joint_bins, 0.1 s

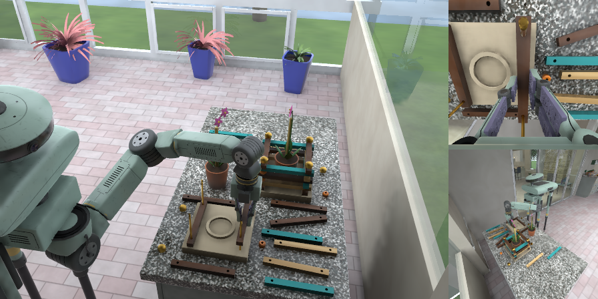R joints -73 111 74 91 68 105 -113, 682 203 92, -1 0 -100, 100 -2 -1, 19. Torso joints 611. Base. Camera 769 -643 967, -14 79 -59, 98 18 0

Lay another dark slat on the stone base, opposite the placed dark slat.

127 125 131 132 130 124 127 0 128 128 128 128
